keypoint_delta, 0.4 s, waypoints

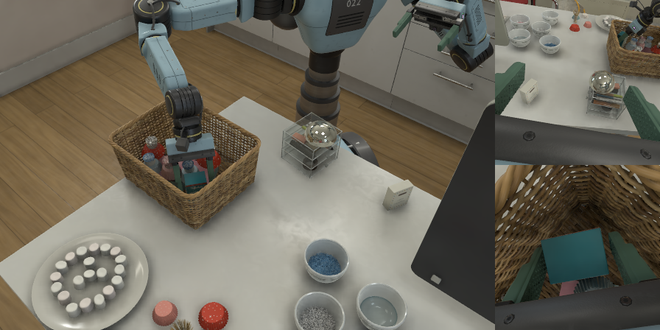R -130 821 747, 10 91 -41, -98 0 -22, 67. L 425 567 1007, -63 34 -70, -72 8 69, 110. Camera 913, 0 71 70, 100 0 0

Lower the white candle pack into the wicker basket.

R500497500505501501496501499 L500500500
